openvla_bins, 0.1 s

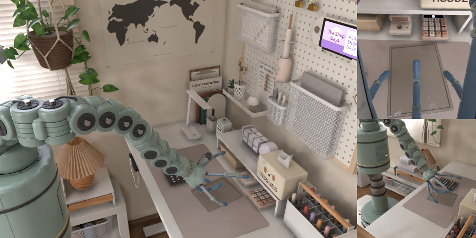R 167 279 1336, 68 45 58, -28 89 -37, 144, tips 0 -144 165, 133 -43 169, 44 61 194, 9 -12 175, -72 -23 194. Camera 973, -2 -87 -49

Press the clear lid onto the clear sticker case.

117 117 137 129 129 128 180 128 128 128 128 128 128 128 128 128 128 128 128 128 128 128
